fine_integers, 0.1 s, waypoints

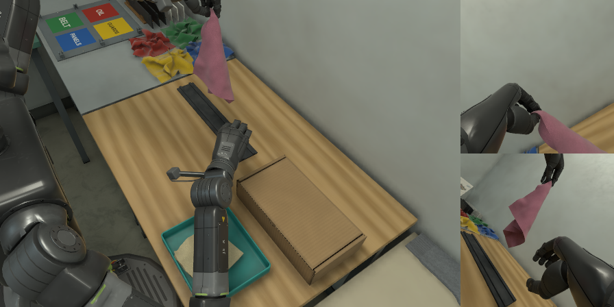R 502 -60 152, 55 48 -68, 51 45 73, 35, tips 15 22 124, 21 72 126, 4 72 126, -13 73 122, -27 75 109. L 561 115 408, 48 0 -88, -88 1 -48, 0, tips 10 -50 120, 18 -55 126, 4 -57 126, -13 -48 122, -27 -51 109. Base. Camera 150 -597 841, 36 55 -76, 84 -54 0
50229,-6047,15174,10810,23815,10354,3504,1480,2196,12440,2133,7194,12570,393,7207,12551,-1293,7285,12173,-2699,7458,10944,56120,11452,40759,-19296,19558,-4938,0,1021,-5021,11996,1767,-5484,12570,388,-5679,12579,-1263,-4837,12194,-2713,-5074,10915,0,0,0

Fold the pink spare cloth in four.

49891,-5609,15189,10801,23819,10391,3516,1501,2250,12444,2125,7060,12565,399,7074,12543,-1289,7245,12168,-2706,7473,10944,55528,11621,40881,-19218,19687,-4922,0,1857,-6997,10967,1993,-3619,11695,489,-4592,12064,-1263,-4924,12196,-2725,-5161,10916,78,77,1
